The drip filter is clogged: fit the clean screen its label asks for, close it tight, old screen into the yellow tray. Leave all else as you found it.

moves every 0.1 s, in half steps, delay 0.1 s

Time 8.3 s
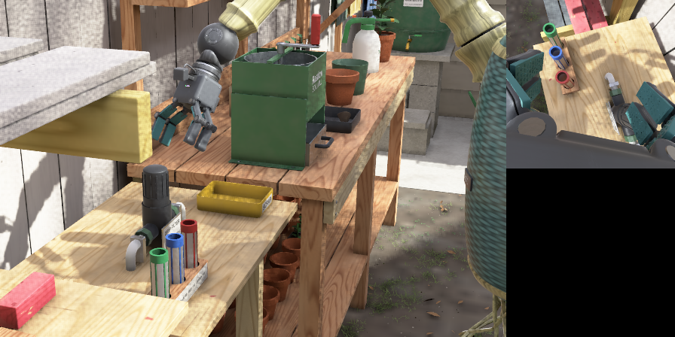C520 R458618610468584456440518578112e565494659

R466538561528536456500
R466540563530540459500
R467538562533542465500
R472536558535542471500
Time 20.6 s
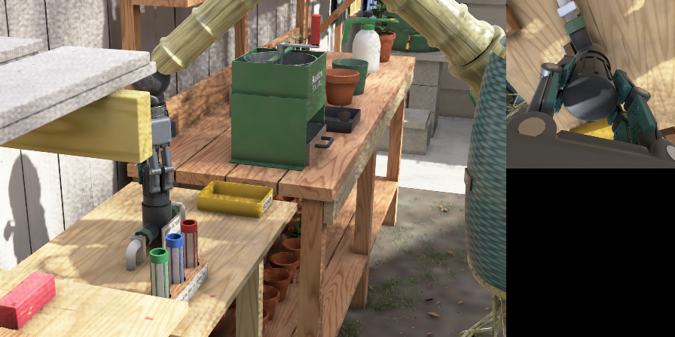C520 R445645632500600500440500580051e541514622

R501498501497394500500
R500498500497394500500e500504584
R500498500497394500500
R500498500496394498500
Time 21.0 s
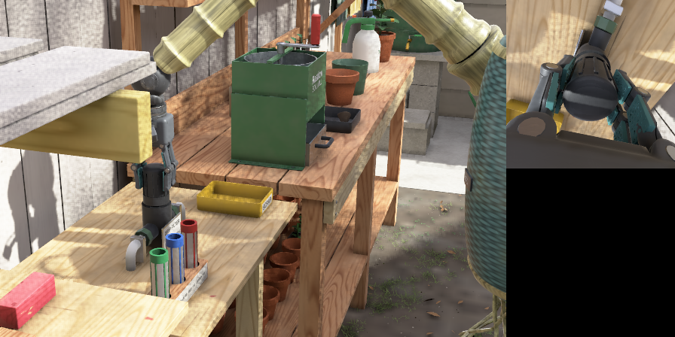C520 R446645632499600501401499513051e541513637

R499498499496394498500e497516583
R499498499497394497500
R499498499497394497500e496526579
R499498499499396499500
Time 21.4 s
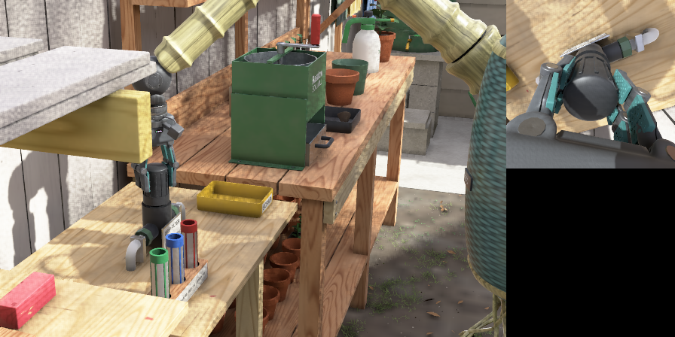C520 R446645632499600500421500439051e541516653

R499498499499396499500
R499498499499394499500e495536569
R497498497499394499500
R497498497497394497500
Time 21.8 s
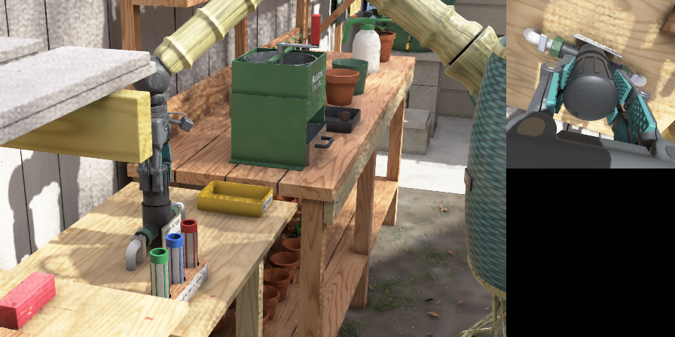C520 R446645632500600501488501401051e541521668

R497498497496394498500
R497498497497394500500e497540557
R497498497496394498500
R499498496496394498500
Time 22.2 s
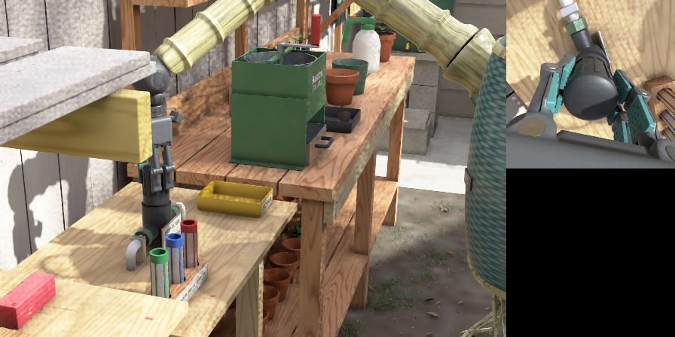C520 R446645632500600501563501422051e540529679

R497498494496394498500e498542548
R497498494496394498500
R499496496494396497500
R499496496496394496500e497542535
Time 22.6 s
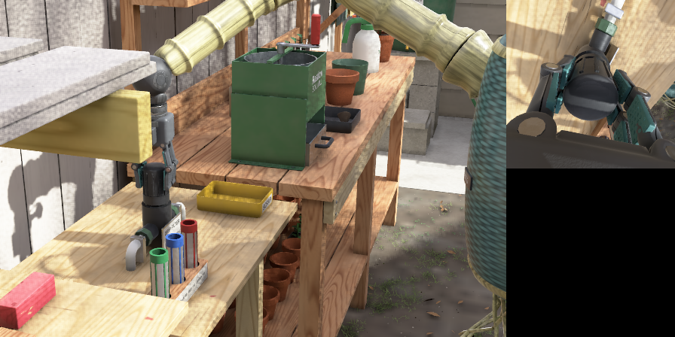C520 R446645632499600502599501490051e540536688

R499496496496394496500
R499496496496394496500e494540527
R499496496499394496500
R499496496499394496500e493538519
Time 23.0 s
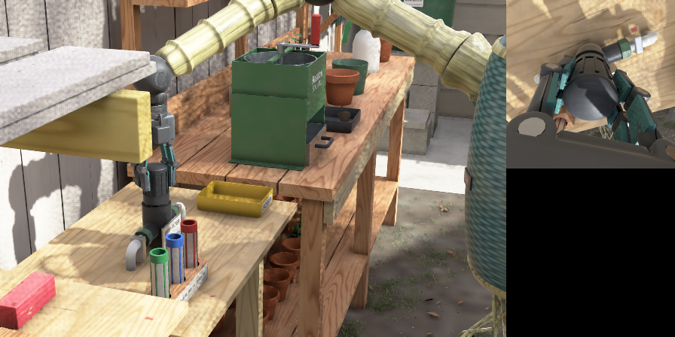C520 R446644632499600500570501571051e540545696

R499496496500394497500
R499496496500394497500e494532514
R499496496500396497500
R499496496500394497500e495528510
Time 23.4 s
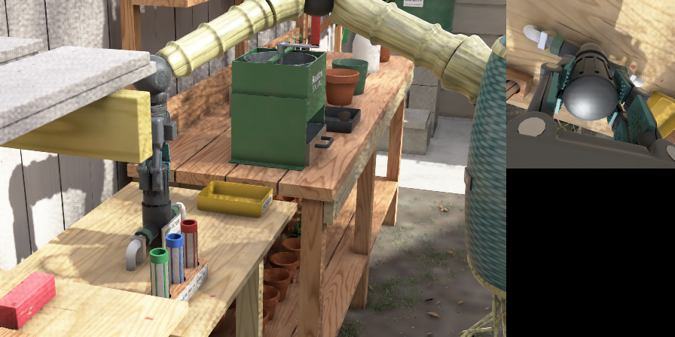C520 R446644632499600500508500600051e539551699

R499496496500402497517
R499496496501438499500
hold
hold
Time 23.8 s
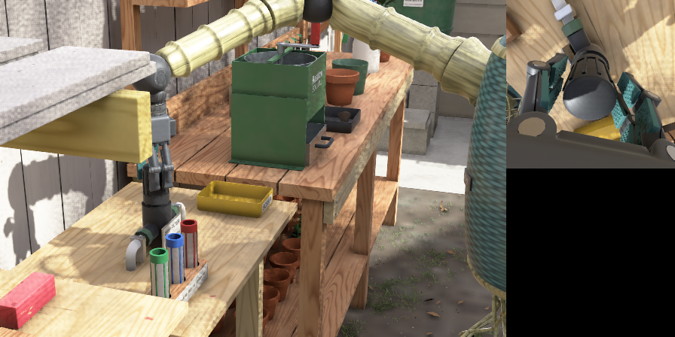C520 R445644632499600500453499588068e539555701

R501500499499508499500
R501500501499544499500e501494499
R500500500500584500500
R501500499501602501500e499480487
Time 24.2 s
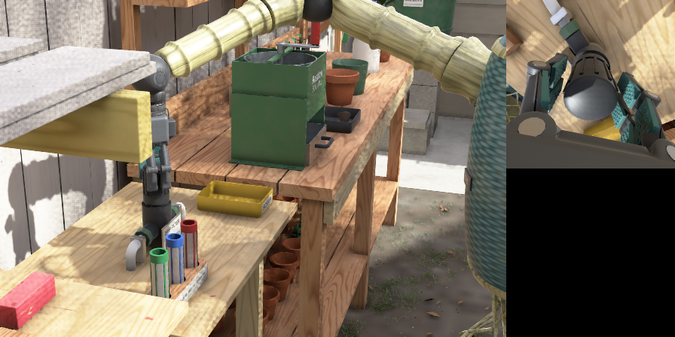C520 R445644632500600500474500597068e539554701

R500498497501606501500
R500498500501606499500
R500498500501606499500e501472480
R501498499501606501500
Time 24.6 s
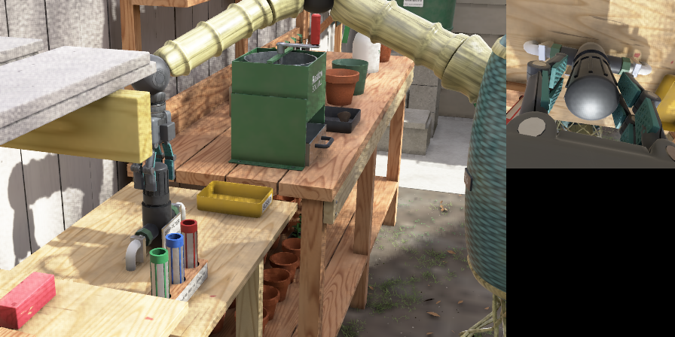C520 R445644632500600500550500587068e539548697

R501500499501606501500e502472482
R500498500500606500500
R500500500501606499500
R500500497503606500500e501468472
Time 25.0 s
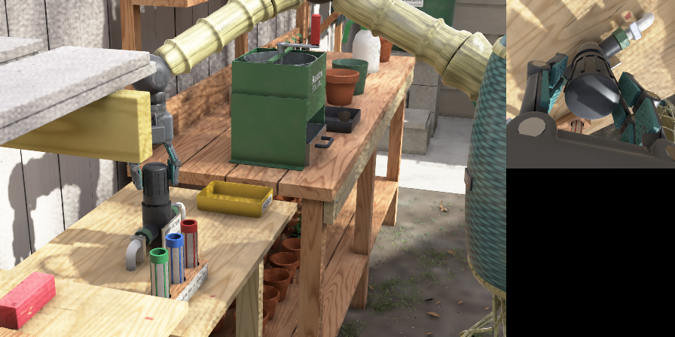C520 R445644632500600500597500525068e539542693

R501498499501604501500
R501498499500604500500
R500498500500606500500
R501500499503606500500e502466460
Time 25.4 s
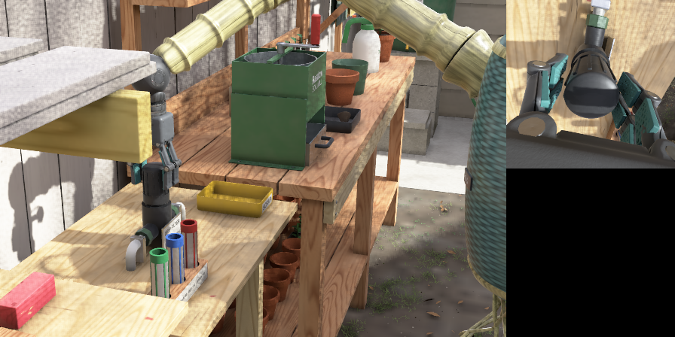C520 R446644632500600499586499449068e540535686

R500500500503606500500
R500500500500606500500
R500498500500606500500
R501498499501606499500e502466449
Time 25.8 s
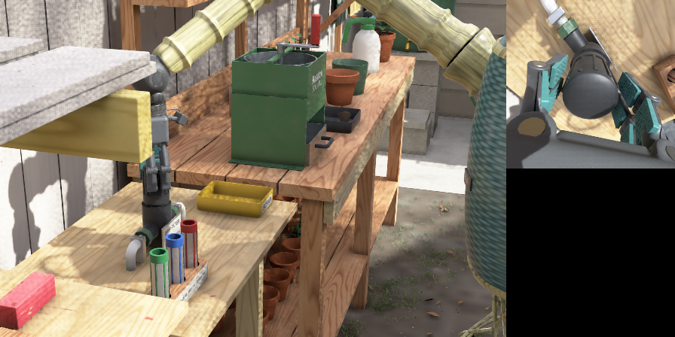C520 R445644632500600499523499403068e540527677

R501498499503606500500
R500500500503606500500e501470442
R500500500501604499500
R501500499500604500500
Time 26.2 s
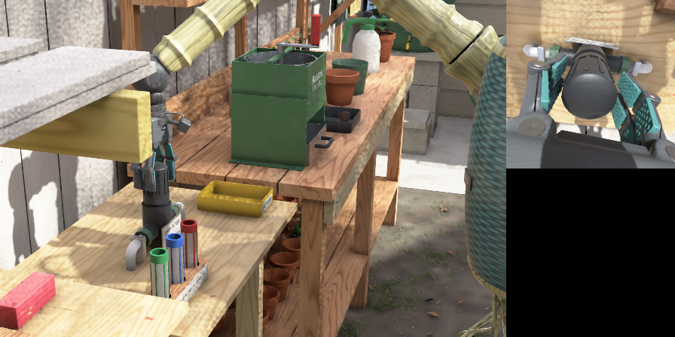C520 R446644632500600500446500416068e541520665

R500498500501606501500e503474432
R501498499503606500500
R501500499501606499500
R500500500501606499500e501488432
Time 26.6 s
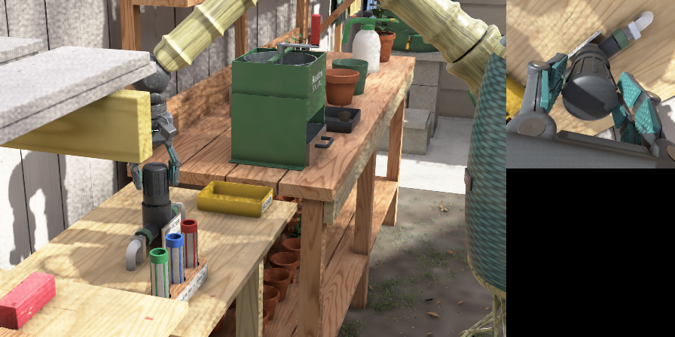C520 R446644632500600500402500479068e541515650

R500500500503604500500
R500500500503604500500
R501498499503606500500e501498429
R500498500500606500500
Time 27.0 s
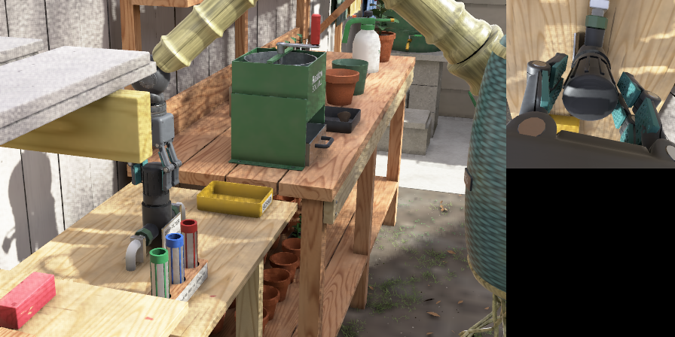C520 R446644632500600500416500555068e541513634

R500500500500598500500
R500500500503560500500
R500500497503520500500
R500500500500502500500
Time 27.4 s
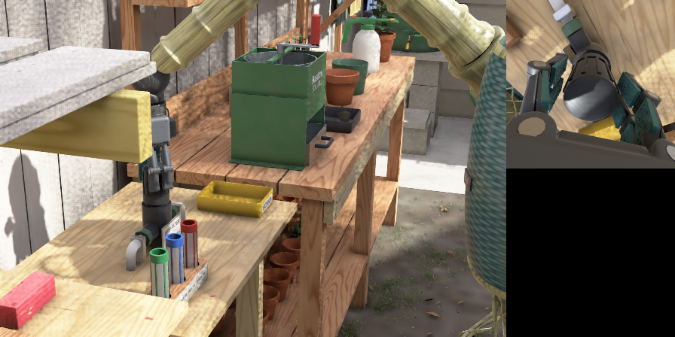C520 R445644631500600500459500591068e541513621

R501500504500500500460
R500500503500500500460
R500498497500498500460
R499498499500498500460
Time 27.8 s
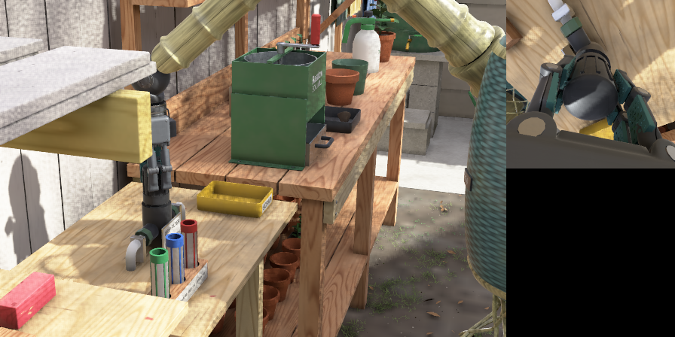C520 R446644632500600500460500592051e541514621

R499498499500500500490
R499498499500500500490
R499498499500500500490
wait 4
R500498497499456501500
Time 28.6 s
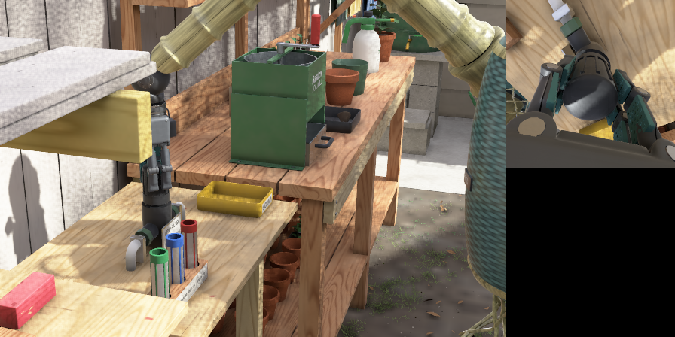C520 R446644632500600500459500591051e541514621

R500498497499412501500
R500498497497394500500e500496578
R500498497497392500500
R500498497497392500500
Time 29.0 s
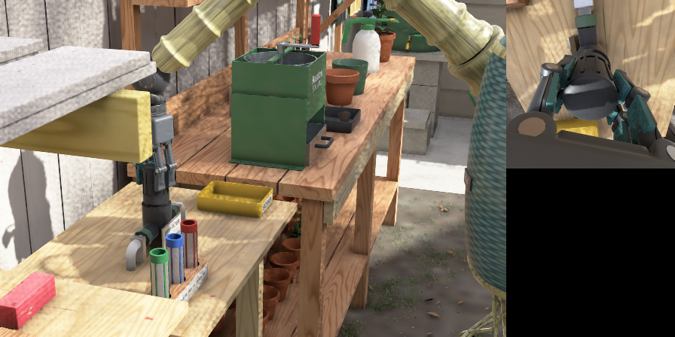C520 R446644632500600501420499560051e541513631

R500498497496394498500e500508586
R500498497496394498500
R500498497496394498500
R500498497496394498500e496524585
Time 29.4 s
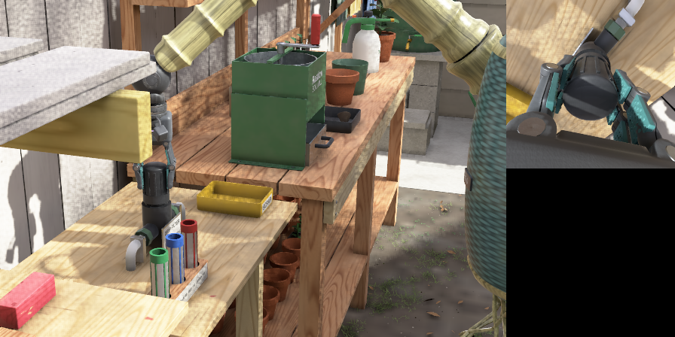C520 R446644632499600501401499484051e541514646

R500498497496394496500
R500498497496394496500
R500498497496394496500e495536575
R500498497497394497500
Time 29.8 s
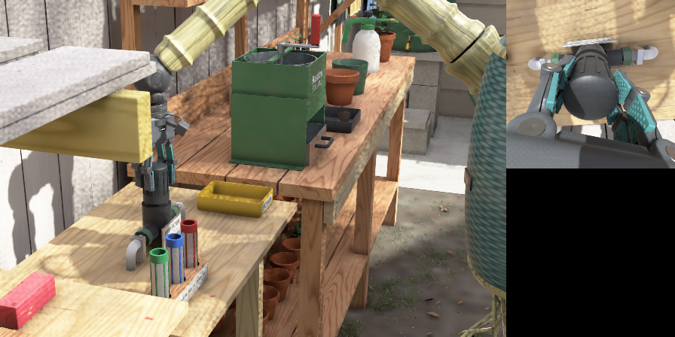C520 R446644632499600501442500418051e541518661

R500498497497394497500e495540566
R499498496497394497500
R499498496497394497500
R499498496497394497500e496542552
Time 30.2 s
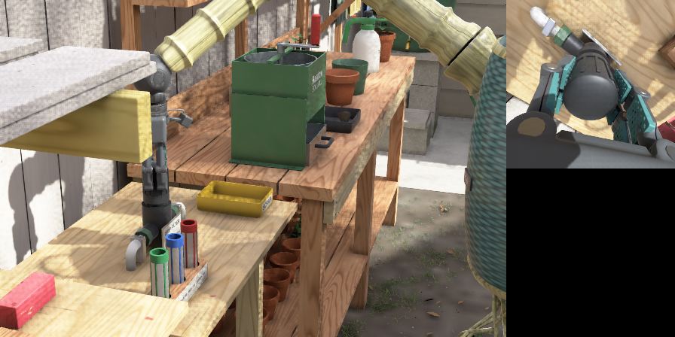C520 R446644632499600500518501402051e541525675

R499496496499394496500
R499496496497394497500e495544545
R499496496497394497500
R499496496497394497500e495542539
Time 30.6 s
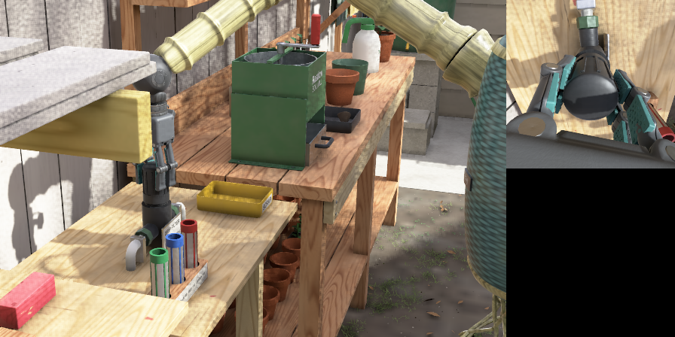C520 R446644632499600501583501444051e540533685

R499496496497394497500
R499496496499394496500e496540531
R499496496499394496500
R497496497499394496500
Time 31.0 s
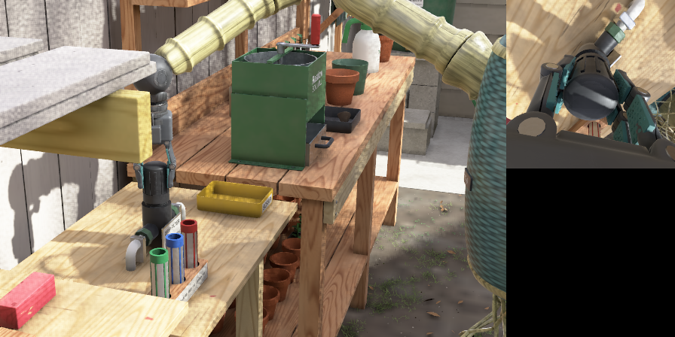C520 R446644632499600501598501520051e540541692

R497496497499394496500e495536521
R497494497500394497500
R497494497500394497500e495532515
R499492496500394497500
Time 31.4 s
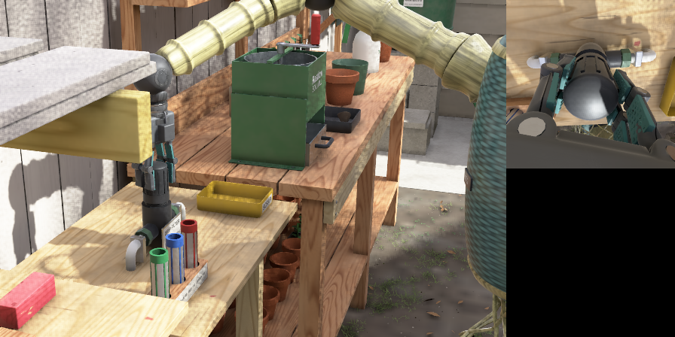C520 R446644632499600500555501584051e540547698

R497490497500394497500e495528513
R497488497500394497500e495524510
R497488497500402497500e495522507
R499488496501438499500
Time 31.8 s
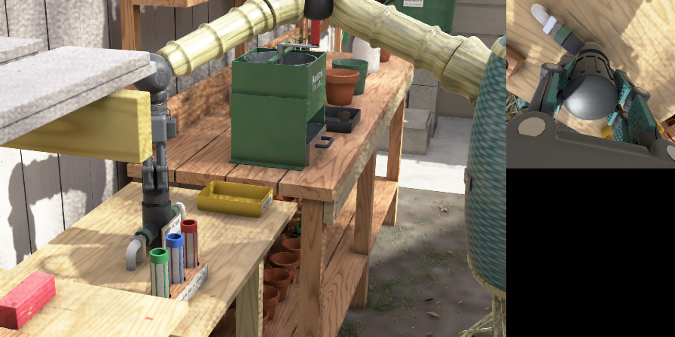C520 R446644632499600500479500598051e539554701

R500500497500478500500
hold
hold
hold
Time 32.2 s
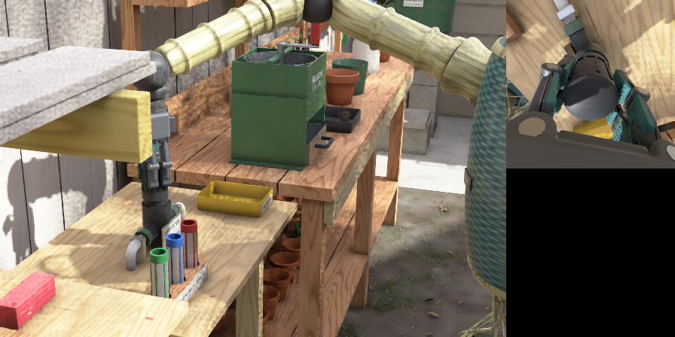C520 R445642632500600500453500588051e539555702

hold
R503500497
hold
hold
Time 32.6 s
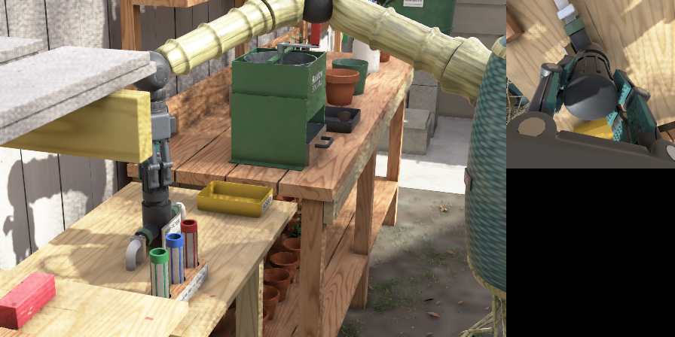C520 R446643632500600500453500588050e539555702

hold
R500474497
R501446499
R508420500e518468505
R521412500500502500500e525464513
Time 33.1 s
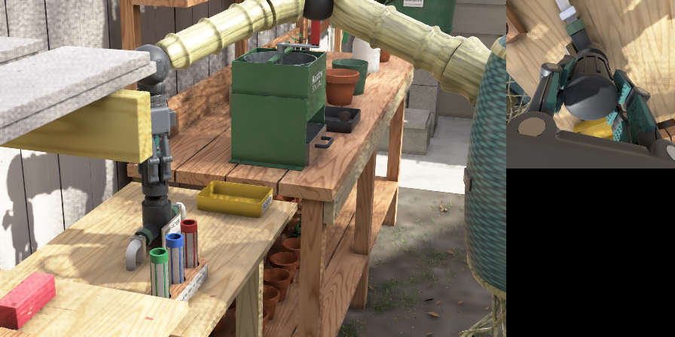C520 R446637632500600500453500588050e540552701

R558438499500510500500e538462527
R592474497500520500500e550466544
R609500498501524499500e556474549
R609510498500524497500e551482548
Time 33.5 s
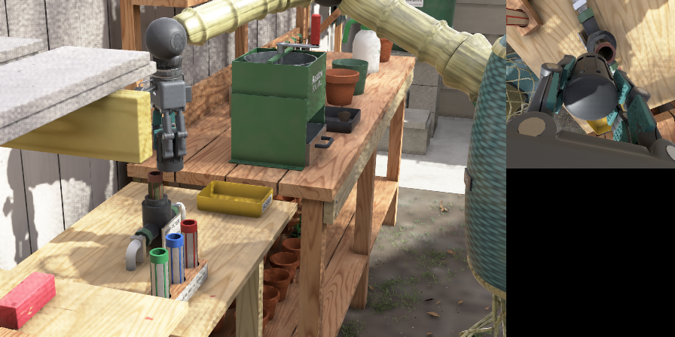C520 R457625631499600500460500592050e548545708

R601536498500526497500e542498543
R588560499499528499500
R559584500499526499500
R531600499500526500500
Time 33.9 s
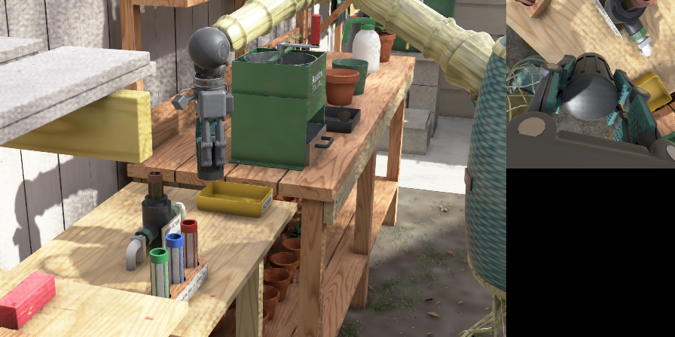C520 R480634631499600500481500598050e558544717

R511610498501524499500e475536496
R506608497500522500500e471544494
R501592499500518500500e473538494
R500574500499514501500e478530493
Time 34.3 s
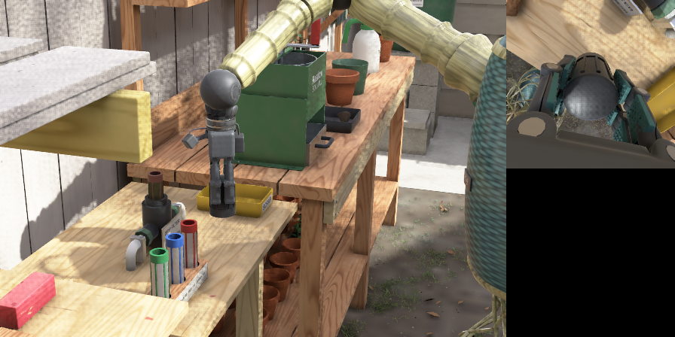C520 R483655631500600500496500600050e553550716

R500554500499508501500e485522495
R501538499500504500500e490518498
R501528499
R501526499
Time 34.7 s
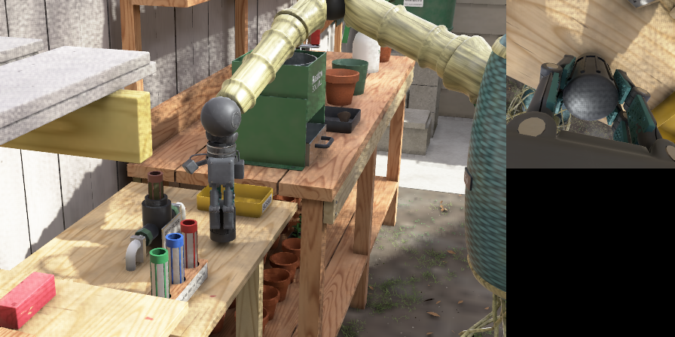C520 R483668631500600500503500600050e550555715

R500516500
hold
hold
hold
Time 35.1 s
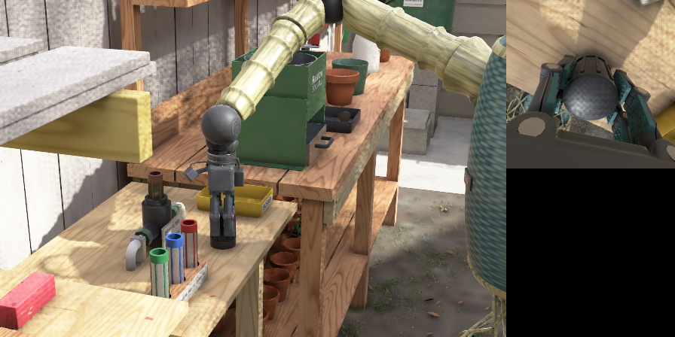C520 R483671631500600500503500600051e548557715

hold
hold
R499500499
hold
hold
R500500500500500500518
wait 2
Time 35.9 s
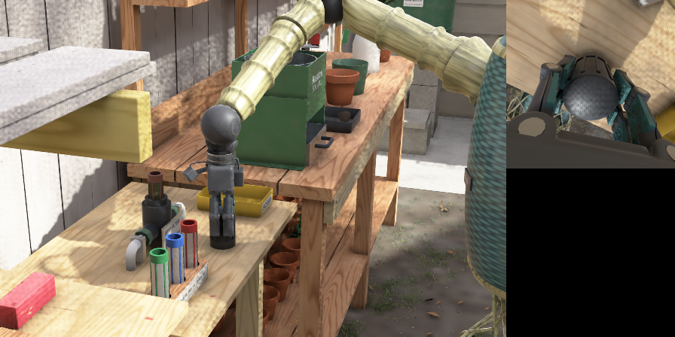C520 R483671631500600500504500600062e548557715

hold
R500496497
R500476497
R500450500500500500494
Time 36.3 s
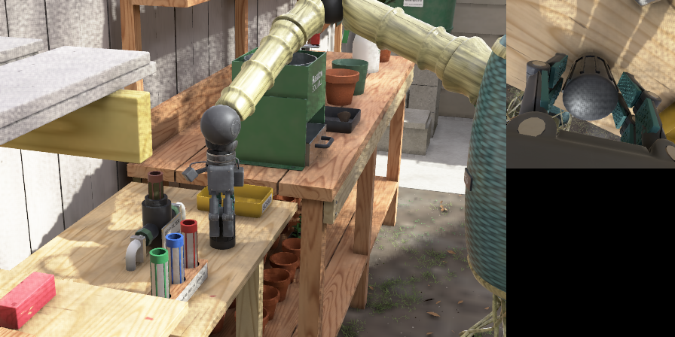C520 R483671631500600500504500600069e548557715

R494426500501500501500e521470508
R487414501501500504500e522468507
R476430500501500516500e524468508
R466452498500498530500
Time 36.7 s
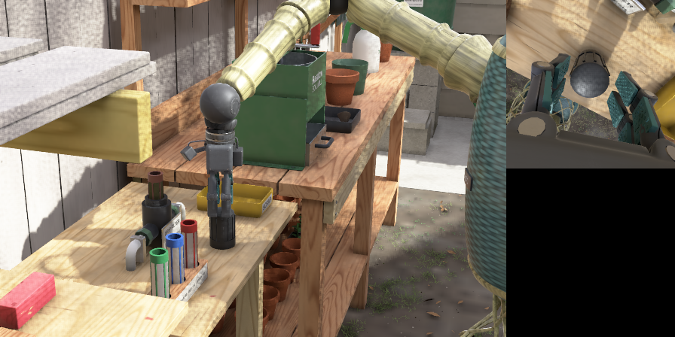C520 R481657631498600500504500600063e552551716

R459468499501498537500
R453470499500498538500
R450472499500498538500e515490508
R452472500501498537500e512494508
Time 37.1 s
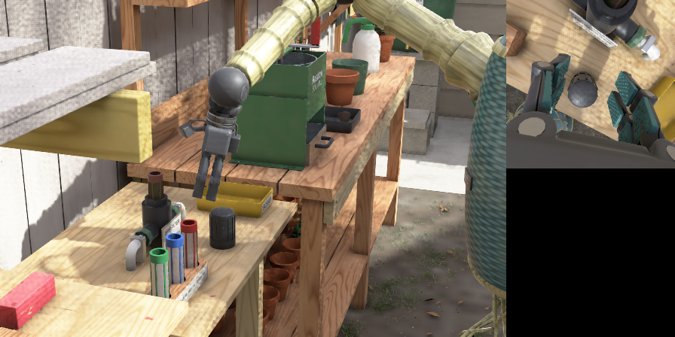C520 R473648631474597500502500600063e557545717

R452472500501498537500e510496508
R450470502500500538500e507500507
R452472500500500538500e505506509
R456476499500498535500e502512509
